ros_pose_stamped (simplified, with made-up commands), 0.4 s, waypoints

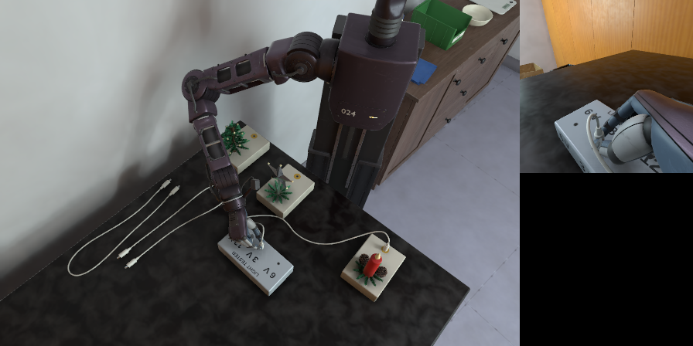R 408 -182 1068, 5 67 -74, 100 -1 6, 0, tips 14 32 104, 13 50 106, 6 37 54, -8 36 48, -18 35 43. Base. Camera 856 -52 2071, -55 -16 -82, -28 96 0
pose: {position: {x: 0.4081, y: -0.1820, z: 1.0676}, orientation: {x: -0.654, y: -0.664, z: -0.275, w: 0.237}}
gripper: {position: 0.0000}
thumb: {thumb_x: 0.0142, thumb_y: 0.0321, thumb_z: 0.1040}
index: {index_x: 0.0132, index_y: 0.0505, index_z: 0.1059}
middle: {middle_x: 0.0056, middle_y: 0.0374, middle_z: 0.0537}
ring: {ring_x: -0.0081, ring_y: 0.0361, ring_z: 0.0479}
little: {little_x: -0.0182, little_y: 0.0348, little_z: 0.0434}
base: {forward: 0.0000, left: 0.0000, turn_left: 0.000}

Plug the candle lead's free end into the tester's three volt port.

pose: {position: {x: 0.4066, y: -0.1814, z: 1.0562}, orientation: {x: -0.655, y: -0.664, z: -0.273, w: 0.237}}
gripper: {position: 0.0003}
thumb: {thumb_x: 0.0159, thumb_y: 0.0519, thumb_z: 0.0951}
index: {index_x: 0.0171, index_y: 0.0286, index_z: 0.0961}
middle: {middle_x: 0.0056, middle_y: 0.0381, middle_z: 0.0529}
ring: {ring_x: -0.0082, ring_y: 0.0362, ring_z: 0.0477}
little: {little_x: -0.0180, little_y: 0.0348, little_z: 0.0432}
base: {forward: 0.0000, left: 0.0001, turn_left: 0.000}
